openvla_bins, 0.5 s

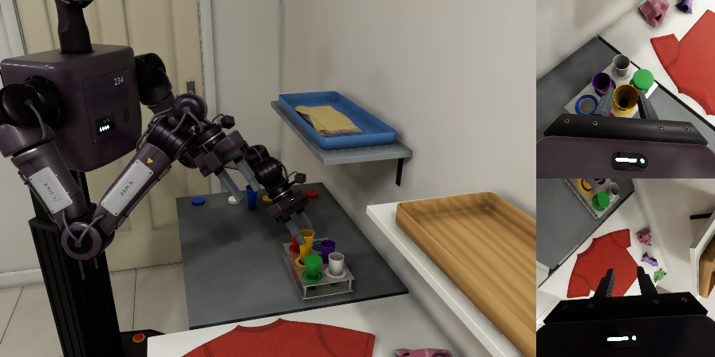R -47 26 971, 56 82 15, 75 -42 -51, 40. L 105 159 1236, 51 86 -7, -64 32 -70, 41. Base. Camera 797, -1 -91 -42

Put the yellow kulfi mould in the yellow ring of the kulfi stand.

128 128 128 128 128 128 94 128 148 138 128 128 128 91 128 128 128
